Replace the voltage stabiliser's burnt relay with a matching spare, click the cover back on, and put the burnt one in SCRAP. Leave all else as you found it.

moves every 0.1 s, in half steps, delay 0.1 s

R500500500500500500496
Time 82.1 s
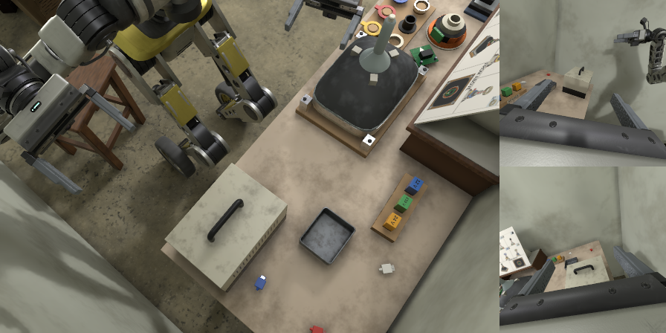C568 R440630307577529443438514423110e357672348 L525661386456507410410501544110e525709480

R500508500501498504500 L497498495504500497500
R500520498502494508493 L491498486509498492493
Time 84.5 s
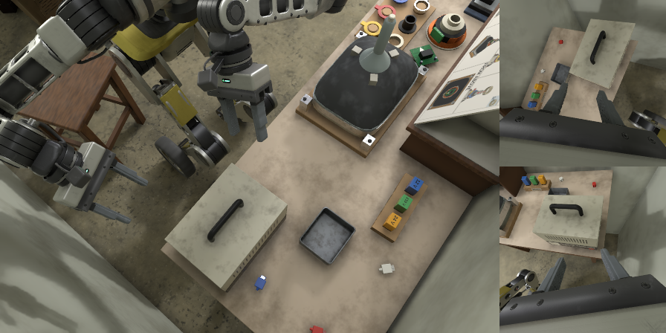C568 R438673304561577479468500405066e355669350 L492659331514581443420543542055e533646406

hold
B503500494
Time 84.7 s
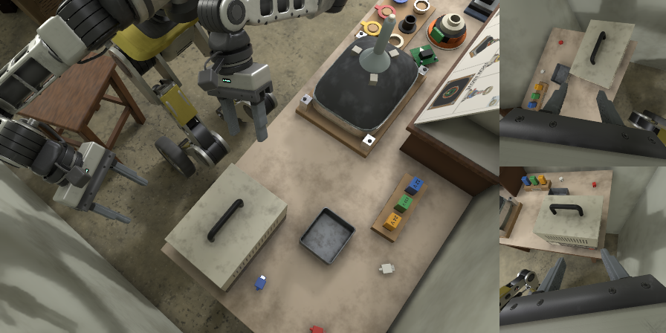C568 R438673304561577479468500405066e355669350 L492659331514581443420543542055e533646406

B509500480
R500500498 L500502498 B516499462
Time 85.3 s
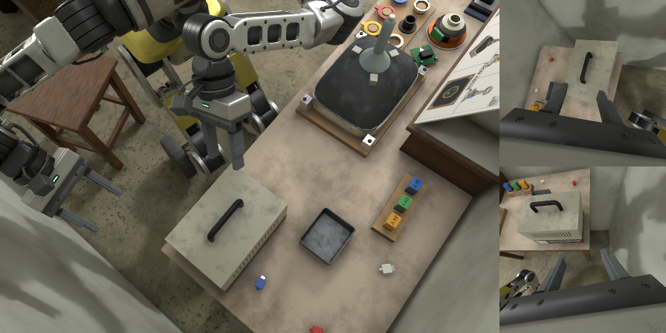C568 R421673298556577469451500413066e348669360 L479659315503581441429543556055e533646381

B510500476
R502500502
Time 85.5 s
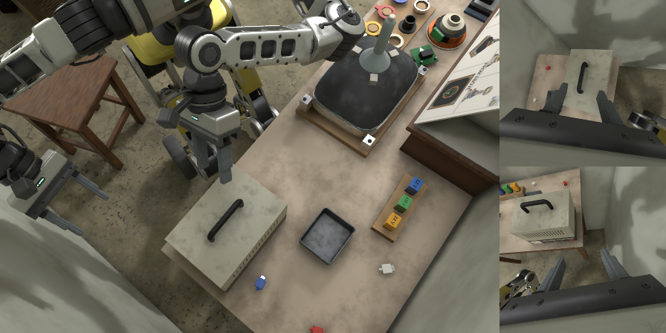C568 R418673297555577467448500415066e347669361 L476660312500581441431543558055e533646377

R504498501 L502498502
R502500500
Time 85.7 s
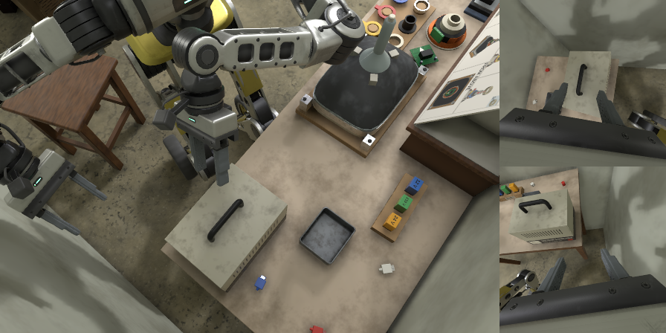C568 R418672298555577466448500415066e347669362 L476659312500581441431543559055e533646376

hold
hold
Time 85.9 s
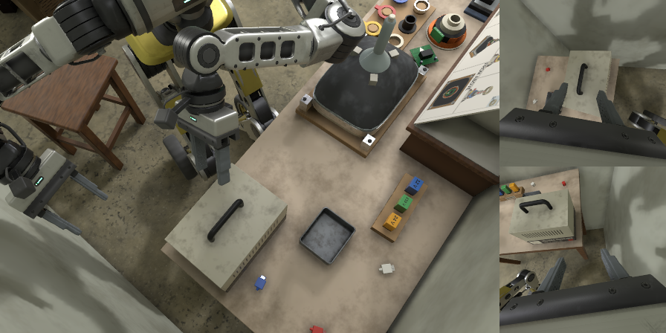C568 R418673298555577466448500415066e347668362 L476659312500581441431543559055e533646376

hold
R506496501500498500500 L503512493500498498500
R513494501500496500500 L505528485501496494497
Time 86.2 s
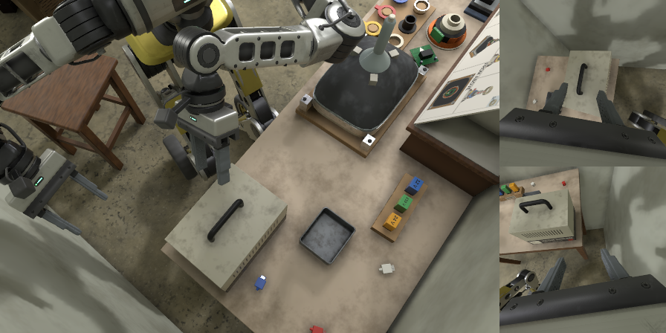C568 R418673298555577466448500415066e347668361 L476659312500581441431543559055e533646376

R516492501 L507544474502494491500
R515494501500498500500 L508552470502492489500
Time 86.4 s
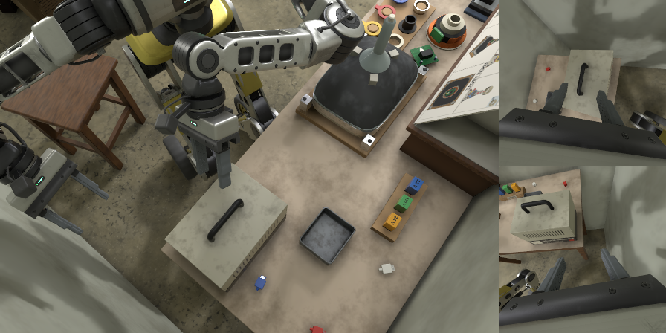C568 R419672298555577467449500414066e347668361 L476662310503581441431544558053e532647376

L507544474500494492500
R502500502500498500500 L504530481501496494500
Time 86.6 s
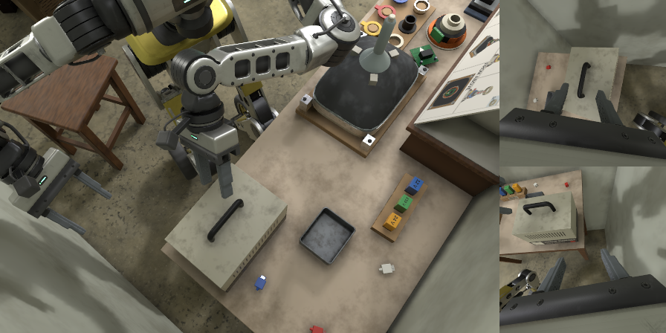C568 R421671298555577467449500414066e347667359 L477668307508581442432546556052e531648375

L502516489
R500500500
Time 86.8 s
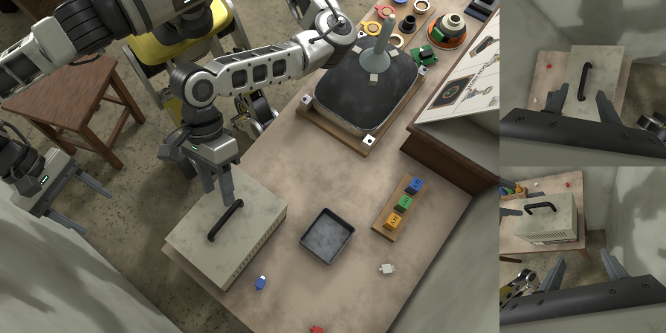C568 R421671298555577468450500413066e347667359 L478671305510581442432548555052e529649375

hold
hold
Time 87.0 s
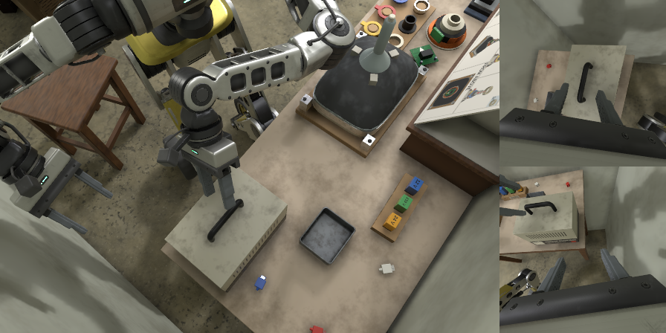C568 R421671298556577468450500413066e347667359 L478672304511581442432548555052e529649374

L504516489500500500488
L506534478500500500482
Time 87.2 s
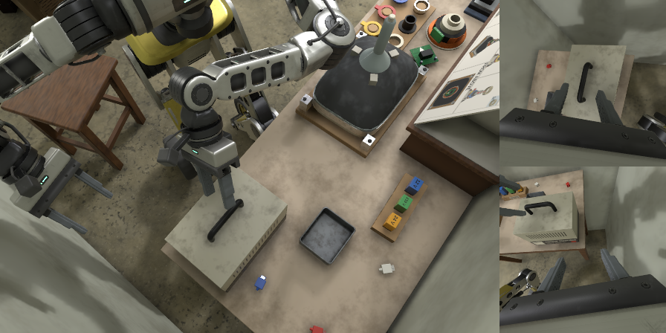C568 R421671298556577468450500413066e347667359 L478673303511581442432548555046e529649374

L506542472
L506540472
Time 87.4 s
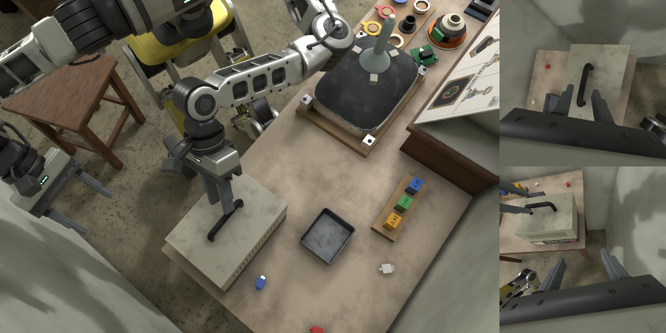C568 R421671298556577468450500413066e347667359 L479678300511581443432548555034e528651374

L505536476
L502528481
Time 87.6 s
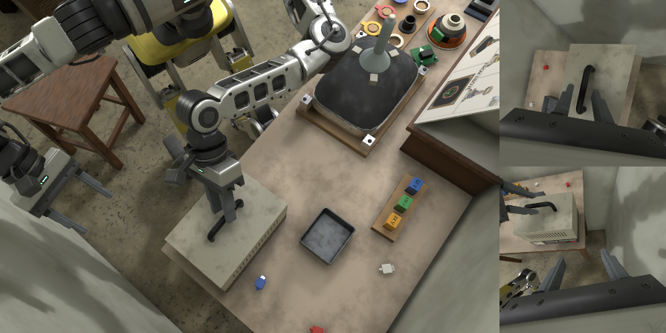C568 R421671298556577468450500413066e347667359 L479681298511581443432548555034e528652374

L501516487
hold
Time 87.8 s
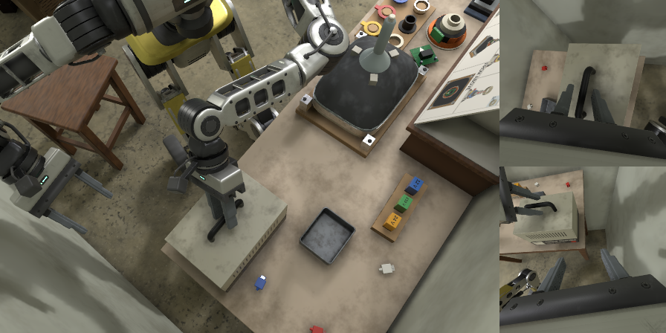C568 R421671298556577468450500413066e347667359 L479684296511581443432548555034e527654374

hold
L500498500498500500466
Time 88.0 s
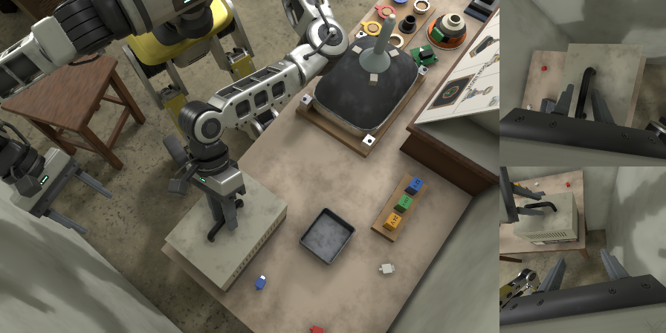C568 R421671298556577468450500413066e347667359 L479684296511581442432548555034e527654374

hold
L502500500500500500500
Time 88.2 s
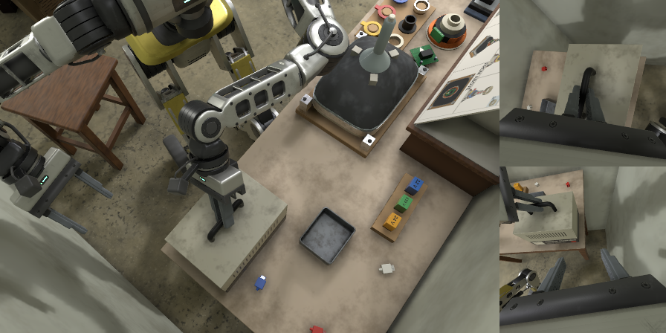C568 R421671298556577468450500413066e347667359 L479684296511581442432548555012e527654374

L502500500
L502496500
L502474500
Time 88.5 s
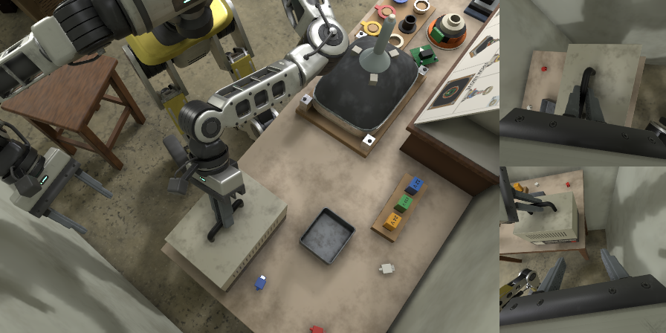C568 R421671298556577468450500413066e347667359 L479684296510581442432548555012e527654374

L502448500
L502412500
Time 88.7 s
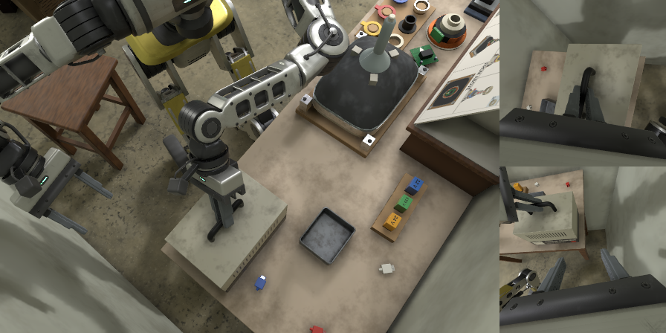C568 R421671298556577468450500413066e347667359 L479684296510582443432547556012e527653374

L496414503e489458494
L498412500e487458495
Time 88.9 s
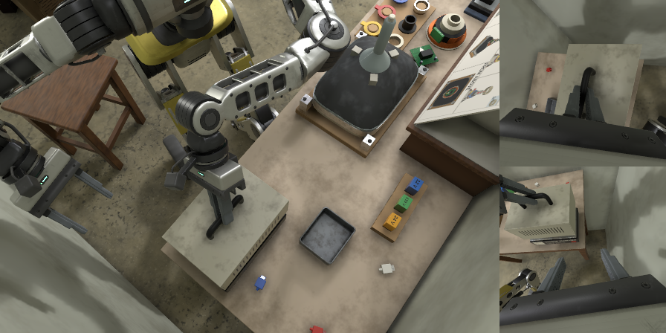C568 R421671298556577468450500413066e347666359 L480672296511581442432548555012e526646373

L498412500
L500424500
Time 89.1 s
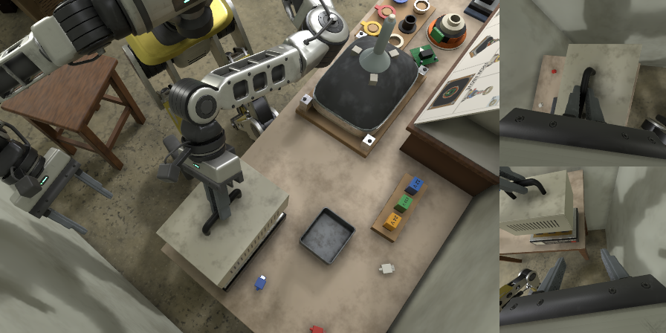C568 R421671298556577468450500413066e347666359 L479665296511581443432548555012e525644373

L498440500
L500464500e496470503
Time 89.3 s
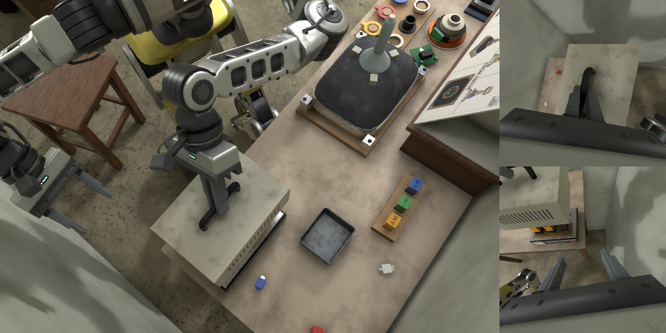C568 R421671298556577468450500413066e347666360 L479655296511581442432548555012e523637373

hold
hold
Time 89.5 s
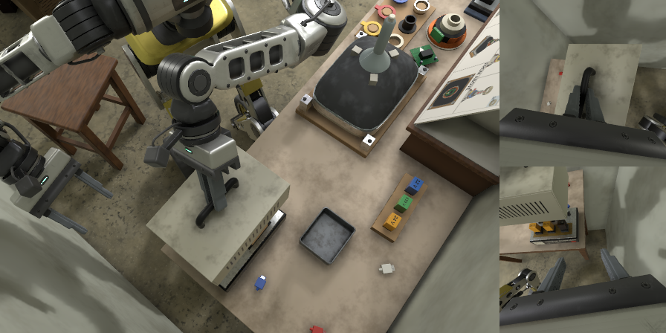C568 R421671298556577468450500413066e347667359 L479653296511581442432548555012e523635373

hold
L504480509
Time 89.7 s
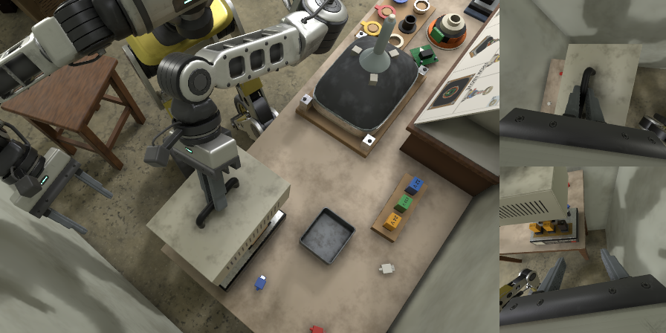C568 R421671298556577468450500413066e347667359 L479652296511581442432548555012e523635373

R502502500 L510458520e516472509
R518506498502502500500 L517432531e524450515
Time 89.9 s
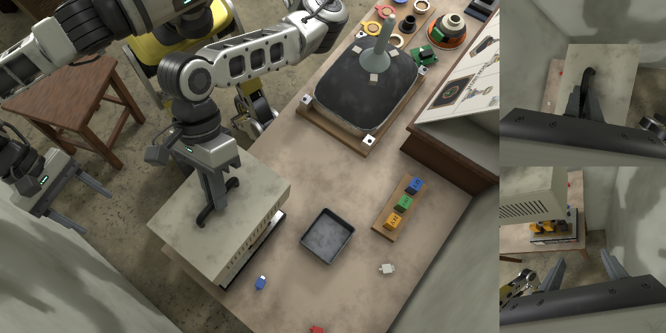C568 R421671298556577468450500413066e347667359 L480651297511581442432548555012e523634373

R538512496502504502495 L522416538e527434523
R560520494503506504500 L526408544e527426529
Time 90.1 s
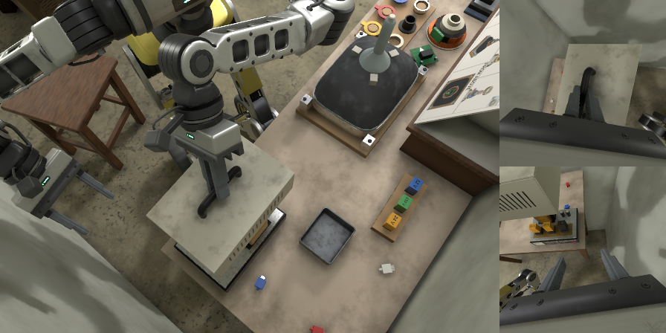C568 R423672298556577468450500414066e347666358 L482645300511581442432548555012e526629375

R580524491503508504496 L526406546e523426534
R590528489503510504500 L526406546e517436531
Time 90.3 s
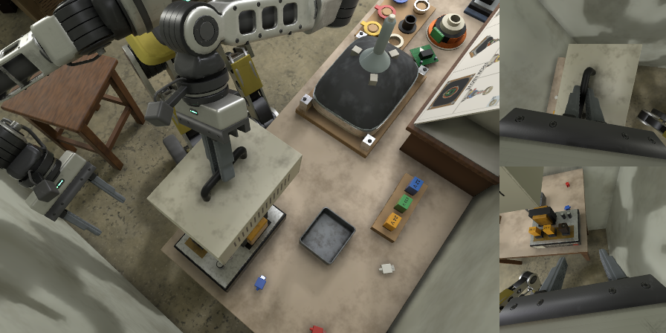C568 R429674297554578468448501415061e347661354 L484635305510581442432548555012e529622378

R592530489503510505497 L526406544e512436536
R592530489503510505500 L526406544e508438537
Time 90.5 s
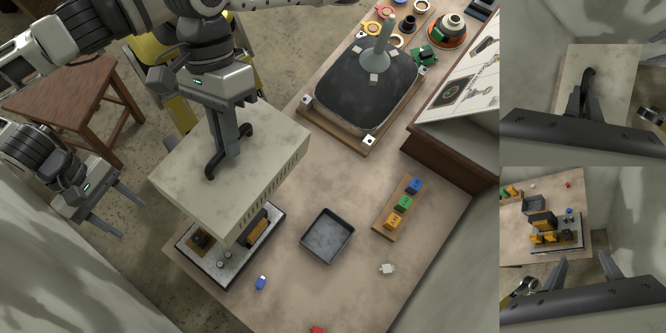C568 R438677296551579467445501417057e349653347 L487625310511581442432548555012e531614381

R592530489503510504497 L526406544e504440540
R588534490503510504500 L524406544e499436545
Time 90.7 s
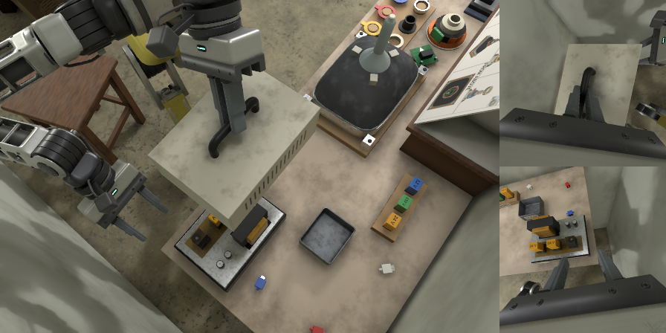C568 R451681294548581466441501419051e358638334 L491612315511581442432548555012e532604387

R579538487501508504500e585422437 L523410540e496438548
R555538488e567444459 L519428533e495450542
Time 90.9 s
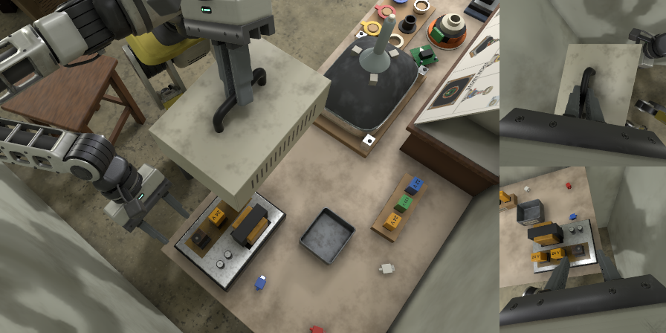C568 R460685293545582465438500421051e368629327 L493602320510581442432548555012e531597393

R529534490500502498500e541468479 L513452522e492464532
R509520492 L504474511e498482519
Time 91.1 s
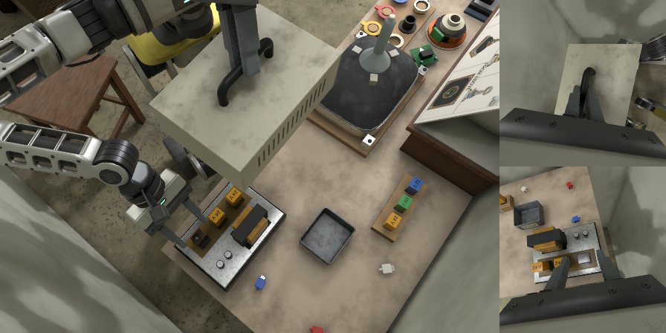C568 R465689292544583465438500422051e373625324 L495595323510581442432548555012e531593396

Le499494506
hold
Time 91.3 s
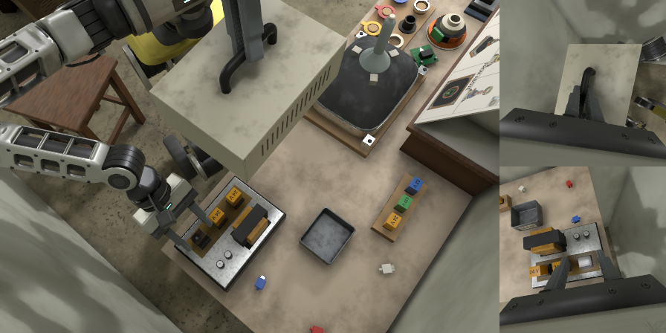C568 R465691291545582465437501422051e373625324 L496593324511581442432548555012e530592397

hold
R500512500500500502492
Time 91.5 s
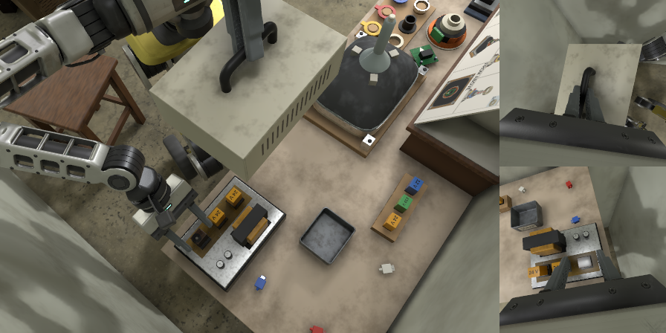C568 R465691291545582465437501422051e373625324 L496593324511581442432548555012e530592397

R500526500 L500500500500502500500
R500534502e515498493
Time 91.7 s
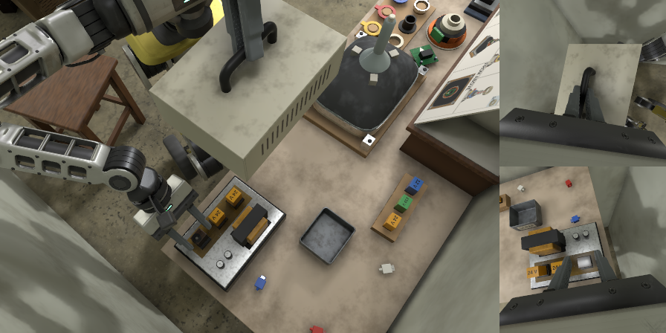C568 R465694291544583465437500422043e374625323 L496594324510581442432548555012e531593397

R500536502e517492492
R500532500498500500500e517492492
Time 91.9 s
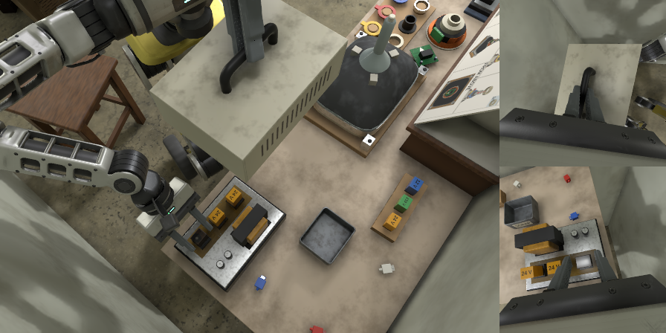C568 R466698291544583465437500422043e376624322 L496594324510581442432548556012e531593397

R500528500e515496493
R500516500
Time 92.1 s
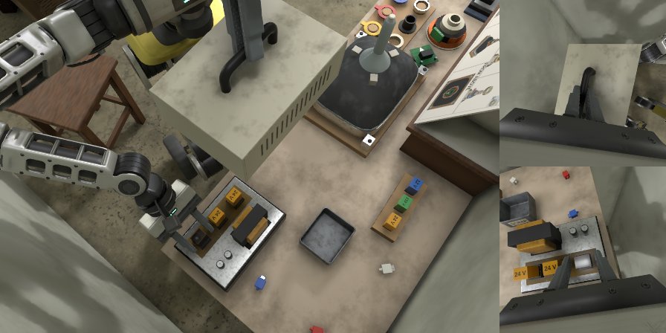C568 R466701291544582464437499422043e377624322 L496594324510581442432548556012e531593397

R500506502
hold
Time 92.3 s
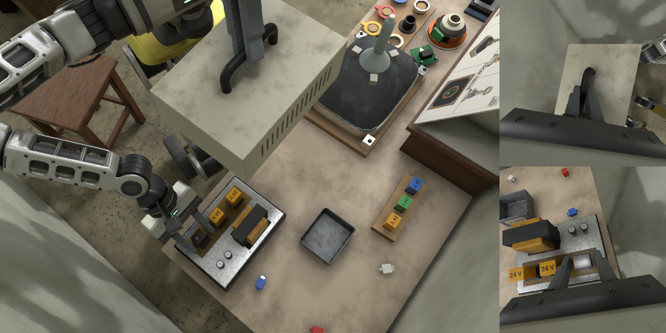C568 R466701291544582464437500422043e378624321 L496594324510581442432548556012e531593397

R500500500500500500460
R500498500500500500460
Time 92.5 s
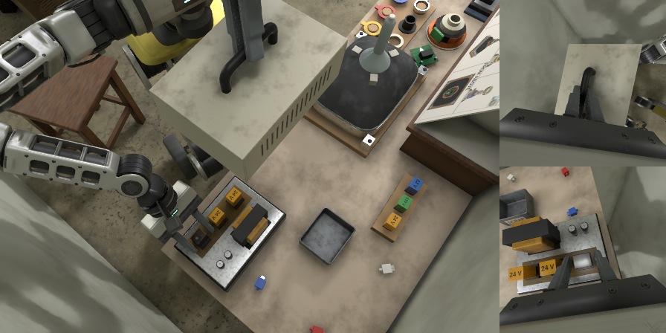C568 R466702291544582464437500422037e378624321 L496594324510581442432548556012e531593397

R500498500500500500473
hold
R500498500502500498500
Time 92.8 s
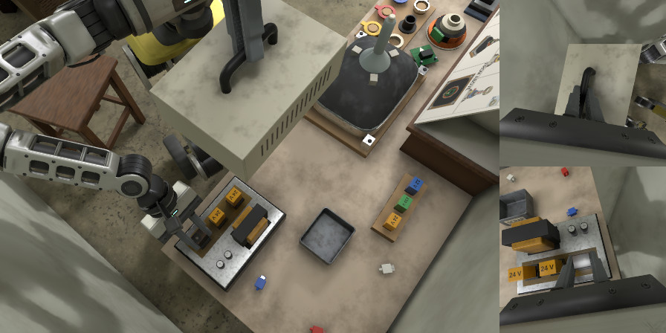C568 R466702291544582464437500422027e378624321 L496594324510581442432548556012e531593397

R498494500512500491500
R498488498523500483500
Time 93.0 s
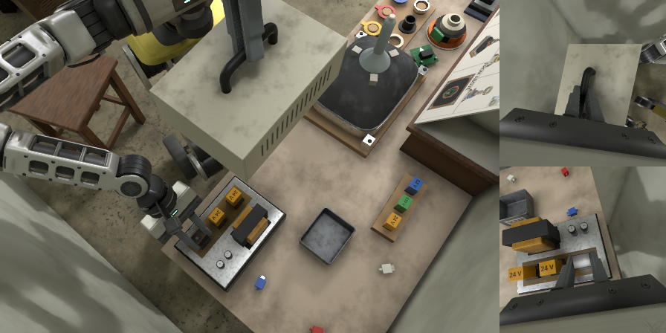C568 R465701291546583467437504422027e377624322 L496594324510581442432548556012e531593397

R498486498526500478500
R498484498521502481500
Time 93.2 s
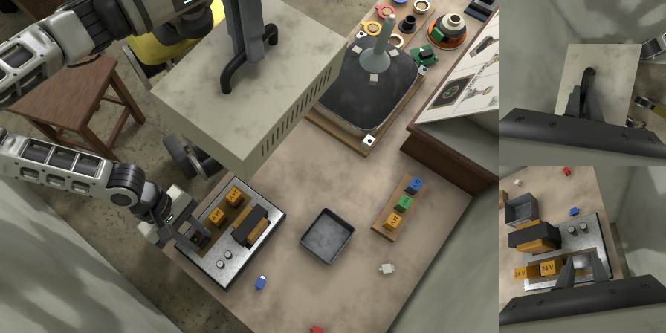C568 R465701291550582473438513423027e375625323 L496594324510581442432548556012e531593397

R500484500505502495500
R502484502491500508500
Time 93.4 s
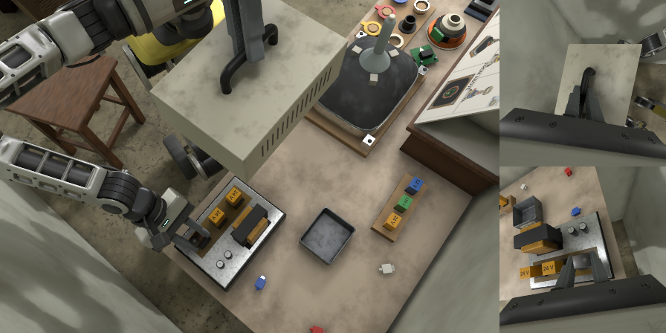C568 R465701291554581477438519424027e373626324 L496594324510581442432548556012e531593397

R503484504479500517500
R503482504472500520500
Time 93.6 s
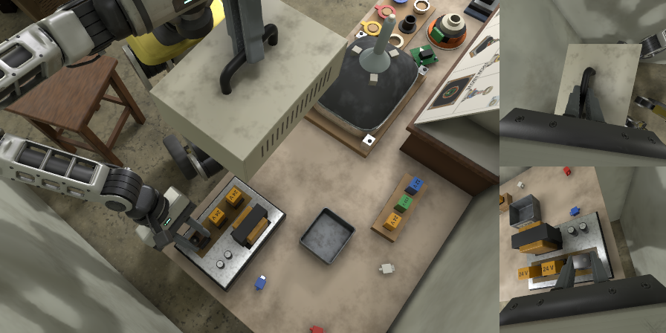C568 R465701291548583471437510423027e376623323 L496594324510581442432548556012e530593397

R503482504470500521500
R503482504470500521500
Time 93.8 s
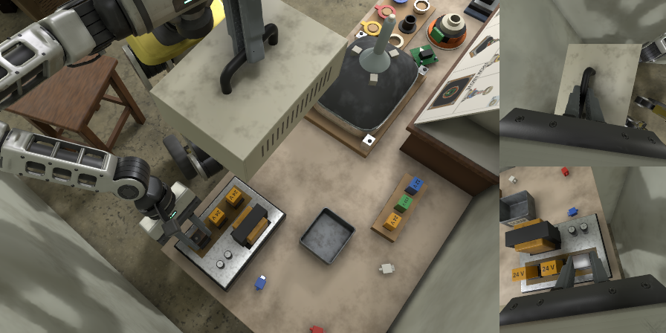C568 R466701291541583463437496422027e380621321 L496594324510581442432548556012e530593397

R502482502471500518500
R500480502477500515500
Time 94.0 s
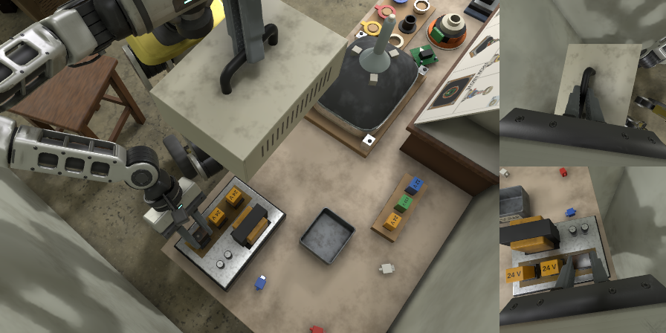C568 R466700292536582456438487423027e382620321 L496594324510581442432548556012e530593397

R498486498496500501500
R498498498518500488500
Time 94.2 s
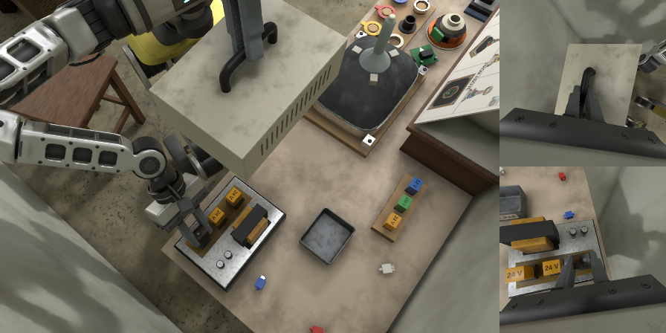C568 R466698292534581452438481424027e384618320 L496594324510581442432548556012e531593397

R497498496525500481500
R500494498521500481500
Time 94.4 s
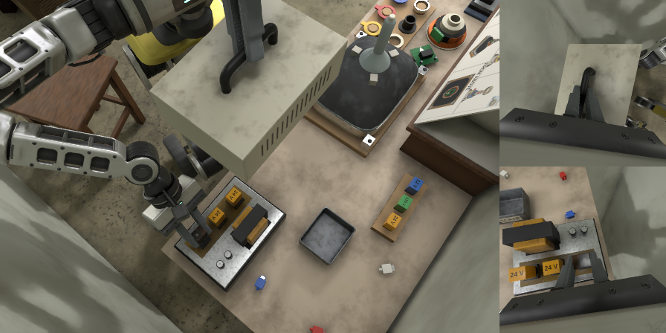C568 R466698291538582458437490423027e382619321 L496594324510581442432548556012e531593397

R500496500512500489500
hold
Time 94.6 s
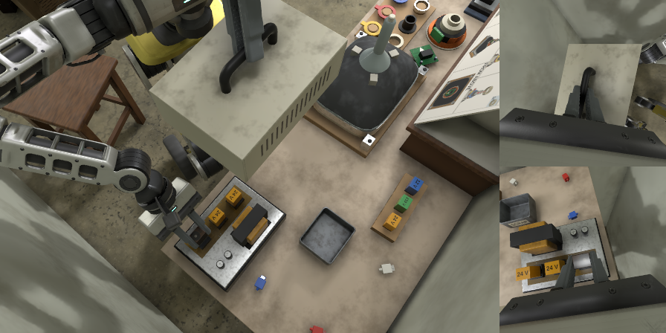C568 R466697291543582463437499423027e378621322 L496594324510581442432548556012e531593397

R500500500
hold
hold
